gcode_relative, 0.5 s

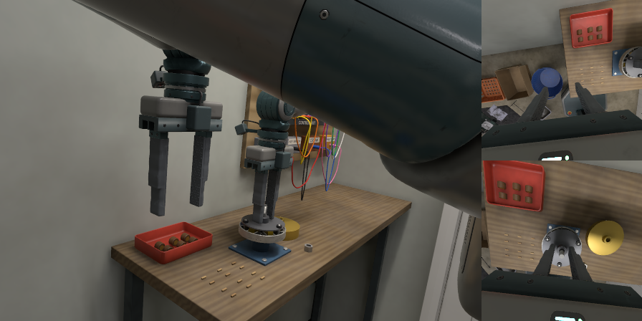R 523 -84 89, 0 0 -100, -3 -100 0, 36. L 511 198 178, 0 0 -100, -2 -100 0, 69. Base. Camera 125 545 349, 60 -78 -18, -78 -62 9

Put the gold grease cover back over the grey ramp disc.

T1 G91 G1 X5.9 Y-28.6 Z49.9
T2 G91 G1 X-0.1 Y0.4 Z0.0
